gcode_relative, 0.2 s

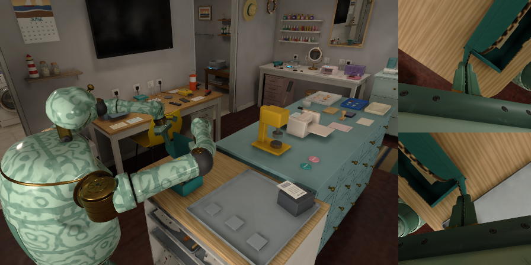R 596 -76 178, 16 18 -97, 91 -41 7, 2. L 589 189 181, 16 -16 -97, -91 -41 -8, 2. Base. Camera -107 -844 844, 60 67 -44, 73 -68 -3

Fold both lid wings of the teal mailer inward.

T1 G91 G1 X-7.1 Y2.3 Z-0.7 A0.9 B-1.6 C-7.8 S0.0
T2 G91 G1 X-6.9 Y-2.4 Z-1.8 A-1.1 B-1.3 C7.8 S0.0
